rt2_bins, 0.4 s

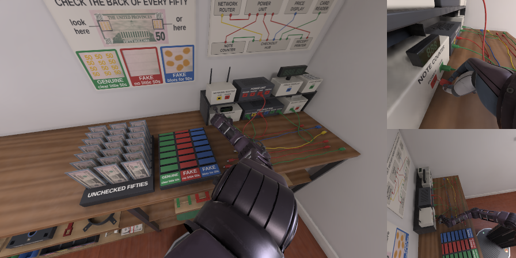R 331 -691 44, 46 -41 -79, -70 -71 -4, 1, tips 17 29 104, 13 49 105, 6 37 53, -9 36 47, -18 35 43. Base. Head -52 45. Camera 100 -68 621, 44 -56 -71, -79 -61 0

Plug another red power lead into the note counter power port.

0 123 131 129 119 131 142 255 127 127 129 128 128 128 128 128 128 128 128 128 128 128 128 128 128 128 128 128
